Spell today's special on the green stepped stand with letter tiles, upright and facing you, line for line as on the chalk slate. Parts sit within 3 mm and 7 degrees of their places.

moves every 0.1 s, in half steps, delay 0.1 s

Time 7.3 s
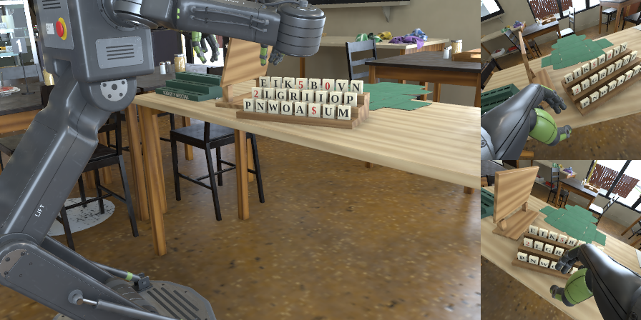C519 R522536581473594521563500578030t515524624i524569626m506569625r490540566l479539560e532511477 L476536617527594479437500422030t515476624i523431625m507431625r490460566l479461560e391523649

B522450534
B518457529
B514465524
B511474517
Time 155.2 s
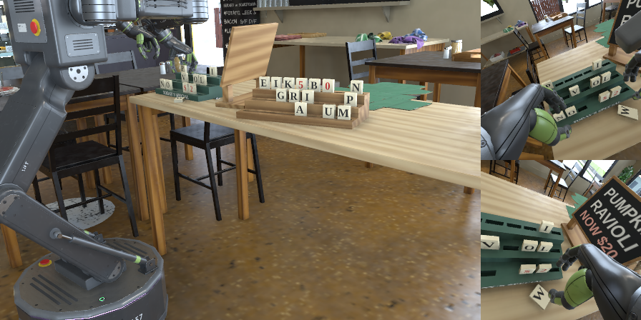C519 R440558706496599510599502515045t515517624i524577625m506577625r491540566l479539560e463500636 L404544741524594475425501434030t515476624i523431625m506430625r490460566l479461560e299503728

R481556482486526497500e461520534
R490550490489520497500e466508529 Le500492500
R496540496494512500500e478512515
R500536497e490518504
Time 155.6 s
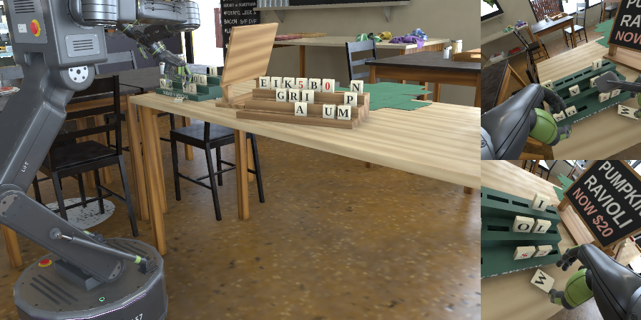C519 R435571702500600501600500495045t515517624i524577625m506577625r491540566l479539560e455505643 L404544741524594475425501434030t515476624i523431625m506430625r490460566l479461560e299503728

R502532496
R500524497
R499512499
hold
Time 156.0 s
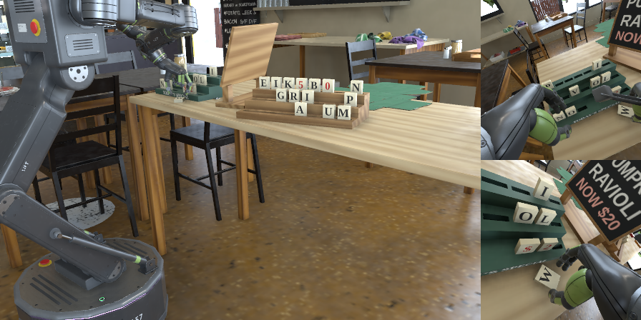C519 R435578701500600500600500493045t515517624i524577625m506577625r491540566l479539560e454509643 L404544741524594475425501434030t515476624i523431625m506430625r490460566l479461560e299502728

hold
hold
R501500499
R503504500501498499500
R501508501
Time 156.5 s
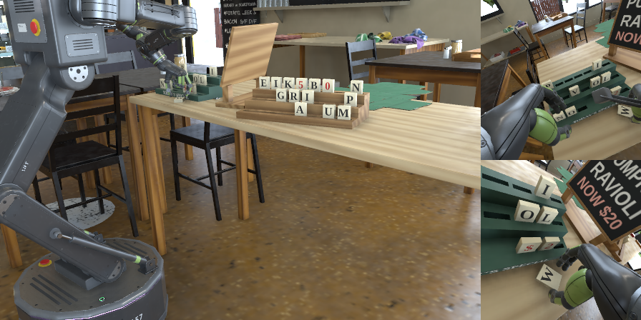C519 R435579702500600500600500494045t515517624i524577625m506577625r491540566l479539560e453509643 L404544741524594475425501434030t515476624i523431625m506430625r490460566l479461560e299502728

R500508500
R500508497
R502508496
R500508497
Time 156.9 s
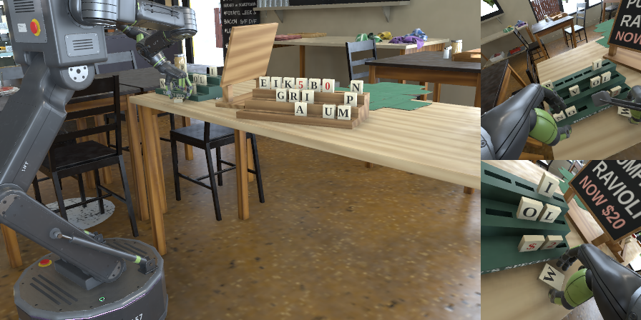C519 R436581702500600500600500494045t515517624i524577625m506577625r491540566l479539560e453510643 L404544741524594475425501434030t515476624i523431625m506430625r490460566l479461560e299502728

R500506497
R500504497
R500504497
R500504497
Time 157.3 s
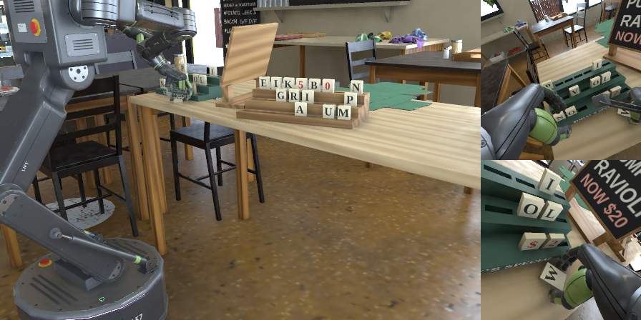C519 R436583702500600500600500494045t515517624i524577625m506577625r491540566l479539560e453511643 L404544741524594475425501434030t515476624i523431625m506430625r490460566l479461560e299502728

R500504497
R500504497
R500498497
hold
hold
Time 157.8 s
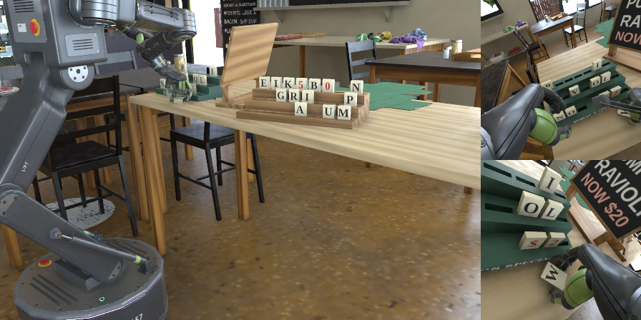C519 R436584702500600501600500494045t515517624i524577625m506577625r491540566l479539560e452512643 L404544741524594475425501434030t515476624i523431625m506430625r490460566l479461560e299502728

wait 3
Rt500502500i500498500m500498500
Rt500505500i500496500m500495500
Ri500496500
Ri500496500m500495500
